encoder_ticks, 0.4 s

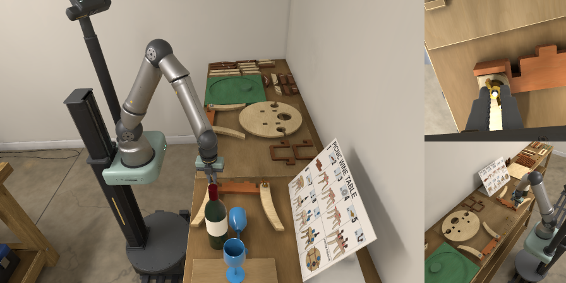R joints -10 27 -38 129 31 33 47, 399 -149 61, 1 0 -100, 99 -13 1, 12. Torso joints 539. Base. Camera 501 -976 929, -8 78 -62, 100 4 -8
1930,2352,1616,3510,2401,2425,2579,12,539,0,0,2048

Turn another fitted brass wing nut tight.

1922,2376,1611,3513,2431,2415,2632,9,538,0,0,2048
